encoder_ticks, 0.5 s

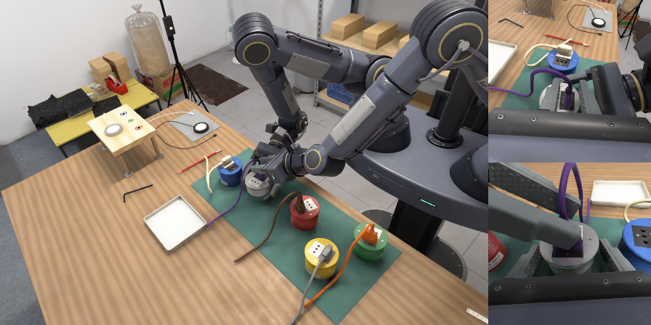R joints 21 54 -36 137 129 87 -6, 394 -313 35, 89 18 -43, 20 -98 0, 89. L joints -58 68 -19 94 118 38 39, 381 -315 105, 9 -85 -52, -99 -11 0, 28. Torso joints 497. Camera 800 153 709, -45 -58 -68, -72 69 -11
2285,2661,1637,3602,3517,3038,1974,89,1385,2818,1833,3116,3392,2479,2496,28,497

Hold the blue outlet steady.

2237,2487,1477,3652,3340,2873,2069,89,1327,2735,1816,3235,3519,2419,2447,28,497
